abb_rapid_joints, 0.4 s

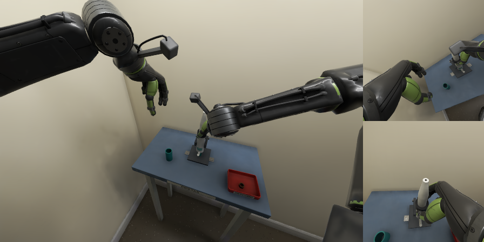R joints -42 137 49 131 66 -76 153, 469 -197 155, 41 29 -87, 57 -82 0, 33, tips 14 23 124, 24 70 125, 6 71 126, -10 43 56, -22 42 51. L joints 120 20 -84 91 94 -78 46, 468 -28 301, 0 -1 -100, -86 51 0, 52, tips 15 -13 124, 23 -80 125, 6 -80 125, -10 -40 66, -21 -39 59. Torso joints 299. Base. Camera 109 -21 485, 80 -19 -57, -23 -97 0
T_ROB_R: MoveAbsJ [-42.2,137.0,49.3,131.5,65.9,-76.0,153.2], vmax, fine, tool0;
T_ROB_R: g_MoveTo 32.9;
T_ROB_R: Set_thumb [14.4,22.6,124.2];
T_ROB_R: Set_index [23.8,70.1,125.5];
T_ROB_R: Set_middle [6.0,71.0,125.9];
T_ROB_R: Set_ring [-10.4,43.4,56.0];
T_ROB_R: Set_little [-21.9,41.8,50.5];
T_ROB_L: MoveAbsJ [120.3,20.0,-83.8,91.1,93.5,-78.3,45.6], vmax, fine, tool0;
T_ROB_L: g_MoveTo 51.7;
T_ROB_L: Set_thumb [15.2,-13.4,124.3];
T_ROB_L: Set_index [23.5,-80.0,125.1];
T_ROB_L: Set_middle [6.3,-80.2,125.2];
T_ROB_L: Set_ring [-9.7,-40.1,65.5];
T_ROB_L: Set_little [-21.4,-38.8,59.4];
Set_torso [298.7];
Set_base [0.0,0.0,0.0];

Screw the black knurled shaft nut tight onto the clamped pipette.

T_ROB_R: MoveAbsJ [-39.2,121.8,44.4,130.3,63.4,-53.6,118.4], vmax, fine, tool0;
T_ROB_R: g_MoveTo 48.4;
T_ROB_R: Set_thumb [14.3,13.7,124.4];
T_ROB_R: Set_index [24.2,79.9,125.6];
T_ROB_R: Set_middle [6.2,80.8,126.1];
T_ROB_R: Set_ring [-10.4,41.4,59.0];
T_ROB_R: Set_little [-21.9,39.8,54.5];
T_ROB_L: MoveAbsJ [120.1,20.1,-83.9,91.2,93.4,-78.2,45.6], vmax, fine, tool0;
T_ROB_L: g_MoveTo 52.0;
T_ROB_L: Set_thumb [15.3,-13.6,124.3];
T_ROB_L: Set_index [23.5,-79.9,125.1];
T_ROB_L: Set_middle [6.3,-80.1,125.3];
T_ROB_L: Set_ring [-9.8,-40.2,65.1];
T_ROB_L: Set_little [-21.2,-38.8,59.4];
Set_torso [300.0];
Set_base [-0.1,0.1,0.0];
